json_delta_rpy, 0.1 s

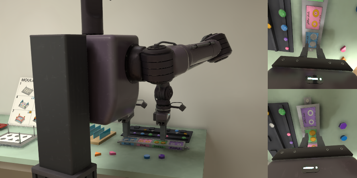R 439 -94 48, 0 0 -100, -98 -22 0, 27. L 401 79 48, 0 0 -100, -98 -22 0, 27. Base. Camera -701 -565 497, 86 47 -18, 48 -88 -1

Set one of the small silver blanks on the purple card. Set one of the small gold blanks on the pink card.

{"right": {"position": {"x": 11.3, "y": -1.1, "z": 12.4}}, "left": {"position": {"x": 12.0, "y": -1.6, "z": 11.3}}}
